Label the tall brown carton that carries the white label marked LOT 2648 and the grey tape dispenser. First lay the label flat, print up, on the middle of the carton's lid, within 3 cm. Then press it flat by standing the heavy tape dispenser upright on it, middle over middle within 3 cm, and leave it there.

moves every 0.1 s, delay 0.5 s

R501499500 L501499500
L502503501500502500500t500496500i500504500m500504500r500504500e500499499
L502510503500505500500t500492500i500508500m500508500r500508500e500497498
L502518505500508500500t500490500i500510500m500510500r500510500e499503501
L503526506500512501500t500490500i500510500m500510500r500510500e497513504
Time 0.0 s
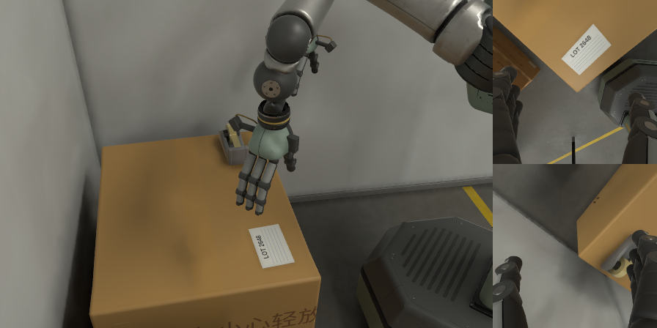C537 R538656554501600499441500419126t500425645i523574647m500574647r477574647e607558576 L512656439500600500559500581126t500576645i523426647m500426647r477426647e546562500

L504533507500515501500t500491500i500510500m500510500r500510500
L504537508500517500500t500492500i500509500m500509500r500509500
L504540509500518500500t500494500i500504500m500504500r500504500
L504540509500518501500i500499500m500499500r500499500
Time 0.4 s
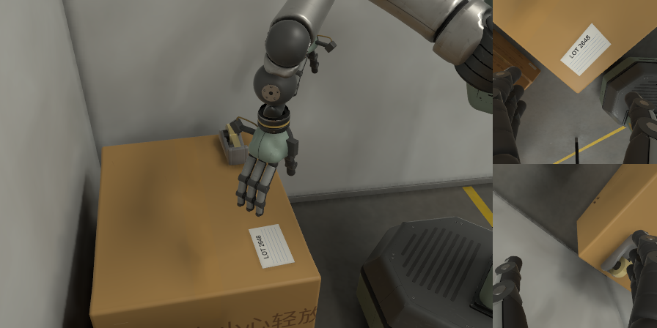C537 R538656554501600499441500419126t500425645i523574647m500574647r477574647e607558576 L512660441500600500565500576117t500568645i523434647m500434647r477434647e546562500

L504540508500518501500t500497501i500504500m500504500r500504500
L503539507500518500500t500503500i500501500m500501500r500501500e498529504
L503537506500516500500t500500499i500503500m500503500r500503500e500532505
Re499501499 L502533504500514501500t500499499i500501500m500501500r500501500e502533504
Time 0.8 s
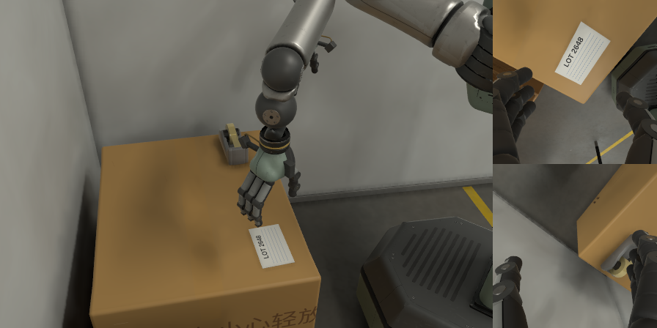C537 R538656554501600499441500419126t500425645i523574647m500574647r477574647e607558576 L513674444500600500579500561098t500560646i523444647m500444647r477444647e545569502

L502527503500511501500t500486500i500507500m500507500r500507500
L502519501500506501500t500499500i500501500m500501500r500501500
L501511501t500496500i500501500m500501500r500501500
L501504500t500503499i500497500m500497500r500497500
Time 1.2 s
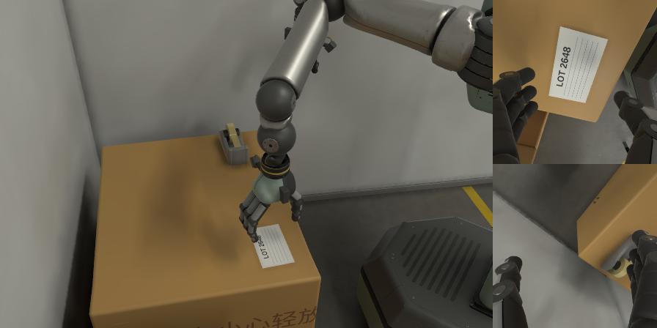C537 R538656554501600499441500419126t500425645i523574647m500574647r477574647e607558576 L514692447500600500593500537095t500559646i523446647m500446647r477446647e543583504

L501500500500500500500
hold
hold
hold
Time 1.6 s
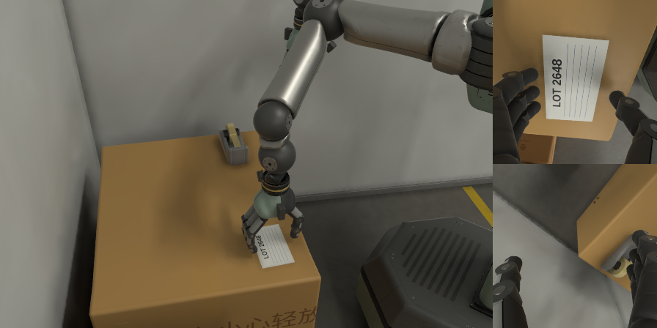C537 R538656554501600499441500419126t500425645i523574647m500574647r477574647e607558576 L515703448499600500597501525087t500553646i523449647m500449647r477449647e544595505

L501498500
L501497500
hold
hold
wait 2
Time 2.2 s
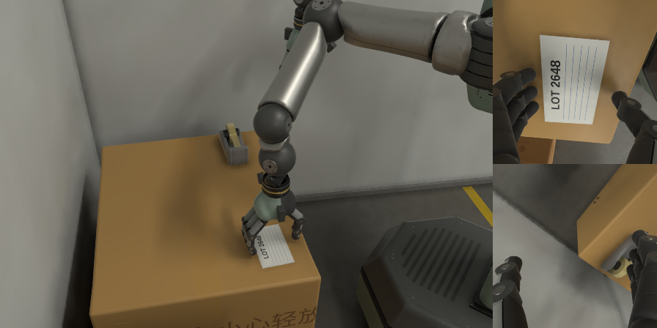C537 R538656554501600499441500419126t500425645i523574647m500574647r477574647e607558576 L515704448499600500597501525090t500555645i523447647m500447647r477447647e544595505

L501501499
L501503499
L501504500
L501504500
L501504500
L501505500
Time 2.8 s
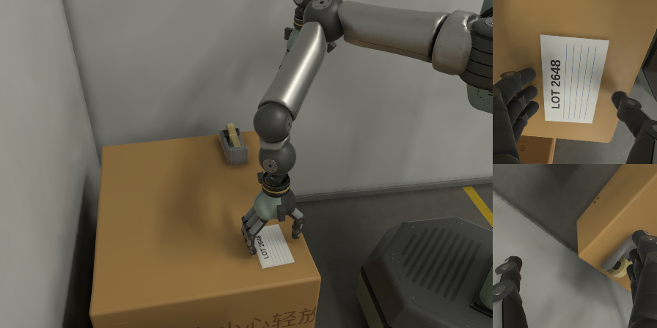C537 R538656554501600499441500419126t500425645i523574647m500574647r477574647e607558576 L515703448499600500597501525090t500555645i523447647m500447647r477447647e544595505

L501505500
L501498500
hold
L501499500
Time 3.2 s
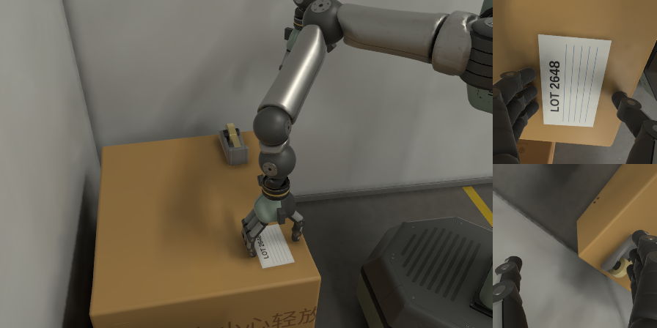C537 R538656554501600499441500419126t500425645i523574647m500574647r477574647e607558576 L515706448499600500597501525090t500555645i523447647m500447647r477447647e544597504

hold
hold
hold
hold
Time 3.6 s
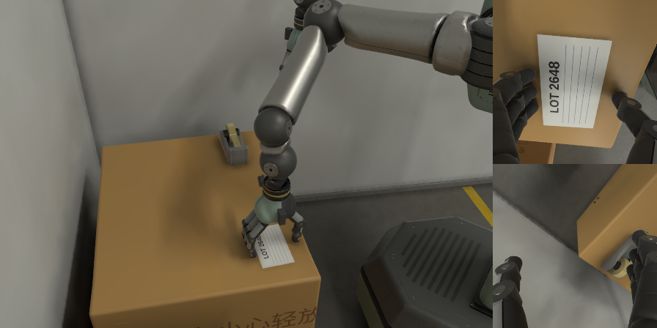C537 R538656554501600499441500419126t500425645i523574647m500574647r477574647e607558576 L515706448499600500597501525091t500555645i523446647m500446647r477446647e544597505

L501500500t500496500i500501500m500501500r500501500
Lt500493500i500505500m500505500r500505500
Lt500490500i500508500m500508500r500508500
Lt500490500i500511500m500511500r500511500
Li500512500m500512500r500512500
Lt500495500i500512500m500512500r500512500
Lt500496500i500512500m500512500r500512500
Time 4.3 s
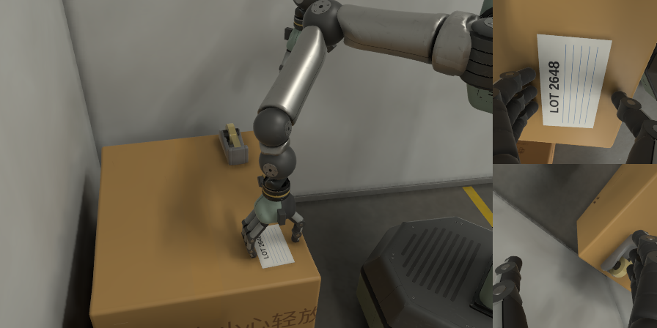C537 R538656554501600499441500419126t500425645i523574647m500574647r477574647e607558576 L515706448499600500597501525089t500553645i523447647m500447647r477447647e544597505

Lt500495500i500506500m500506500r500510500
Lt500492500i500505500m500505500r500505500
Lt500494500i500501500m500501500r500501500
Lt500497500i500503500m500503500r500503500
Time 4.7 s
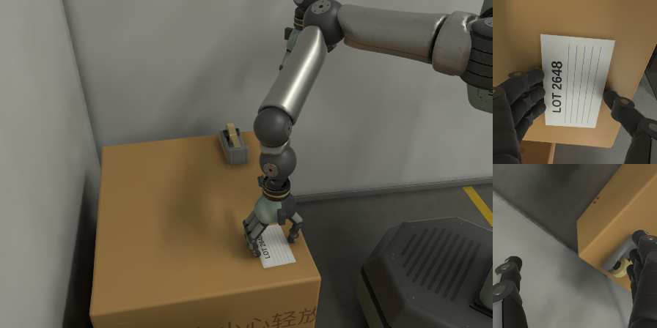C537 R538656554501600499441500419126t500425645i523574647m500574647r477574647e607558576 L515706448499600500597501525068t500544645i523458647m500458647r477458647e544597505

Lt500497500i500503500m500503500
L501499500
L501496500
L500492500
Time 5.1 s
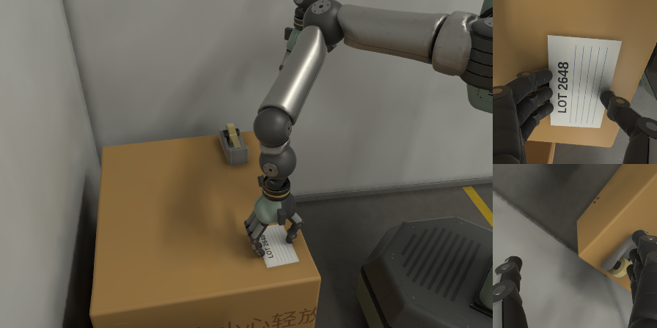C537 R538656554501600499441500419126t500425645i523574647m500574647r477574647e607558576 L515706448499600500597501525055t500539645i523466647m500466647r477466647e544597505

L500486500
L501483500
L501488501
hold
hold
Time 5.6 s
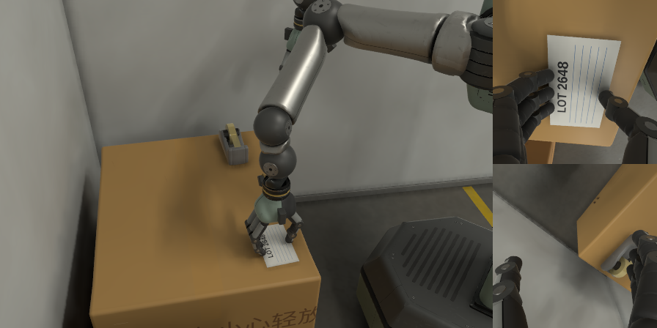C537 R538656554501600499441500419126t500425645i523574647m500574647r477574647e607558576 L515704448499600500597501525053t500538645i523467647m500467647r477468647e544596505

hold
hold
L495495504
L488492510
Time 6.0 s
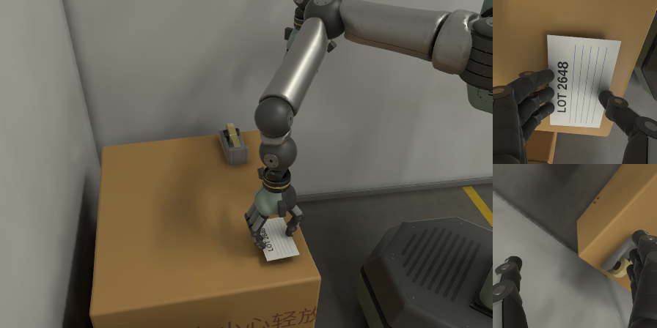C537 R538656554501600499441500419126t500425645i523574647m500574647r477574647e607558576 L515700448499600500597501525053t500538645i523467647m500467647r477468647e544593505

L478494518
L471497524e500494501
L464498529e498493499
L460499531
L459499532
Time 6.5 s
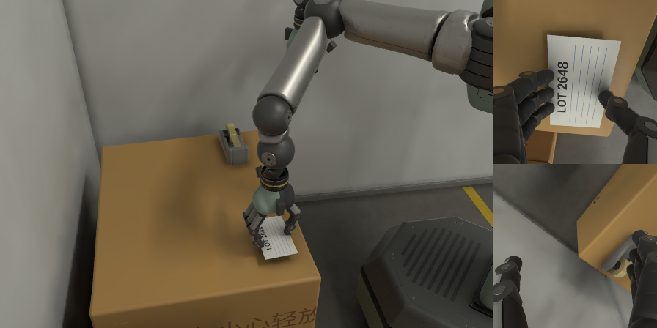C537 R538656554501600499441500419126t500425645i523574647m500574647r477574647e607558576 L512699450499600500597501525053t500538645i523467647m500467647r477468647e545592506

L459499532500501500500
L459499532
L460500532
L460500531e483505476
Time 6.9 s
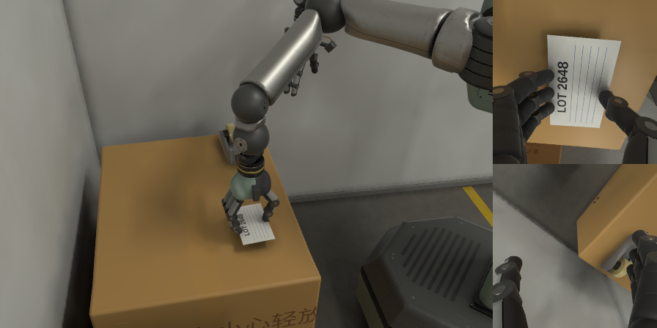C537 R538656554501600499441500419126t500425645i523574647m500574647r477574647e607558576 L499698460499600500597501525053t500538645i523467647m500467647r477468647e545590506

L462502529e481509471
L470507523e483515471
L480513517
L490513509
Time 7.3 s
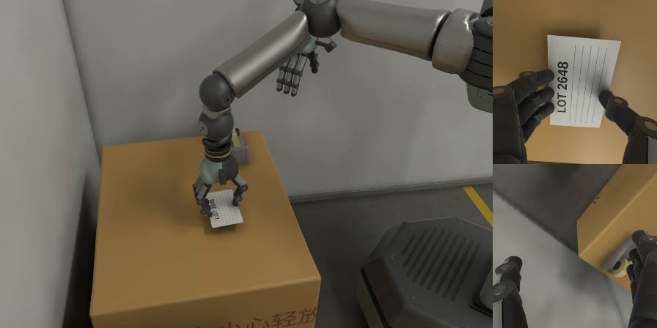C537 R538656554501600499441500419126t500425645i523574647m500574647r477574647e607558576 L479698476500600499597500524053t500538645i523467647m500468647r477468647e540592500

L497511504
L500506501t500500499i500499500m500499500r500499500
Lt500503500i500494500m500494500r500494500
L502499500t500506500i500490500m500490500r500490500
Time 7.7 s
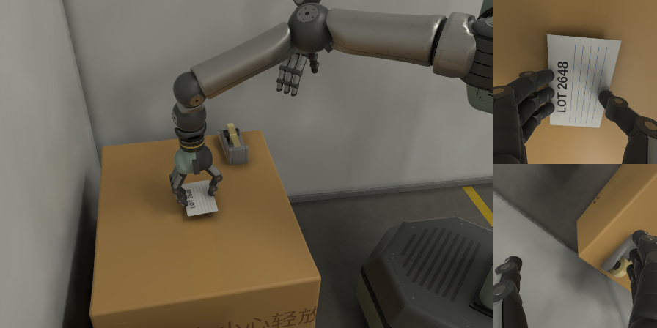C537 R538656554501600499441500419126t500425645i523574647m500574647r477574647e607558576 L465702486500600499597500524053t500538645i523467647m500468647r477468647e533597488

Li500490500m500490500r500490500
Li500494500m500494500r500494500
Li500498500
hold
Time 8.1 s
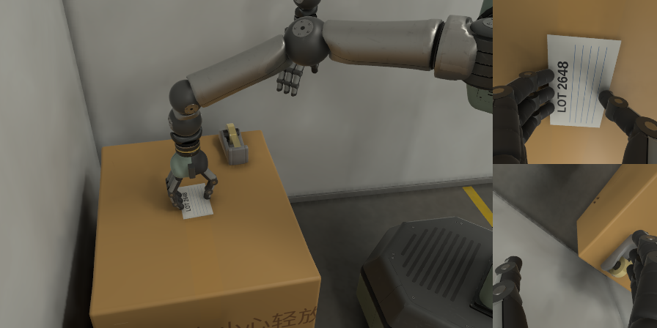C537 R538656554501600499441500419126t500425645i523574647m500574647r477574647e607558576 L464705487499600500597501524053t500538645i523467647m500467647r477467647e532600486

hold
hold
hold
hold
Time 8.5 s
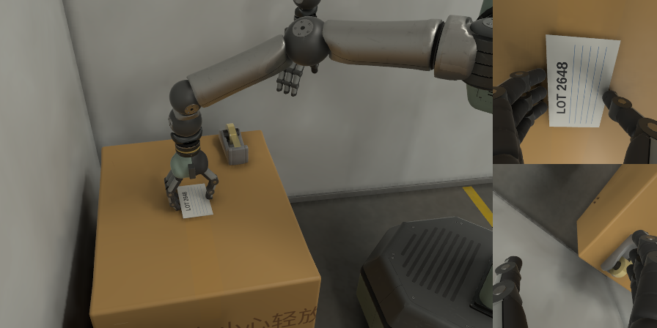C537 R538656554501600499441500419126t500425645i523574647m500574647r477574647e607558576 L464705487499600500597501524068t500543645i523458647m500458647r477458647e533600486

L502499500
hold
L502499500
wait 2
L503490503t500504500i500496500m500497500r500497500
L505481507t500507500i500492500m500493500r500493500
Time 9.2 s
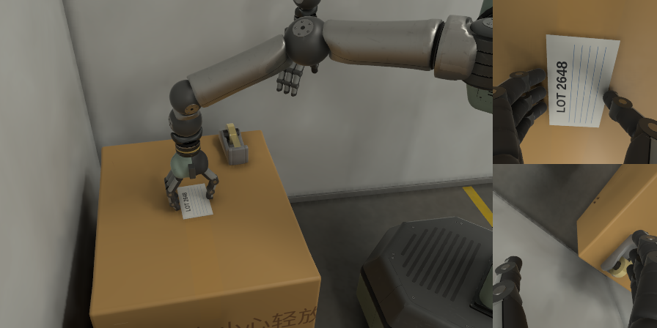C537 R538656554501600499441500419126t500425645i523574647m500574647r477574647e607558576 L464705487499600500597501524069t500544645i523458647m500458647r477457647e533600486

L508473515t500509500i500491500m500491500r500491500
L512469524
L516468533
L519469539500499499500
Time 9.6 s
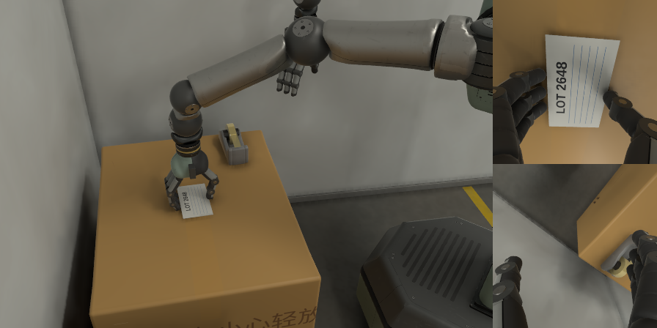C537 R538656554501600499441500419126t500425645i523574647m500574647r477574647e607558576 L464704487499600500597501524070t500544645i523457647m500457647r477457647e533599487

L520473543e516480521
L521478545e517483521
L522485547e517491519
L523491549e516495517
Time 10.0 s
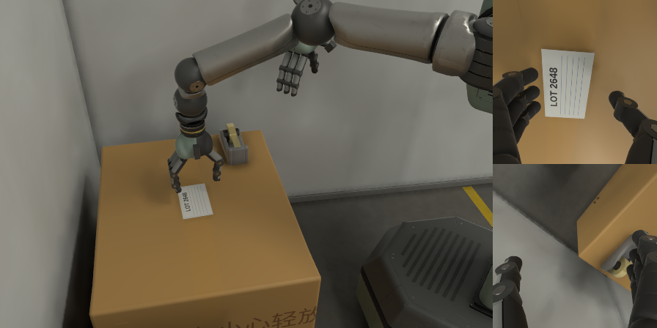C537 R538656554501600499441500419126t500425645i523574647m500574647r477574647e607558576 L468694495499600500597501524085t500552645i523449647m500449647r477449647e536592494

L523496549
L522499549
L521503544
L518505537
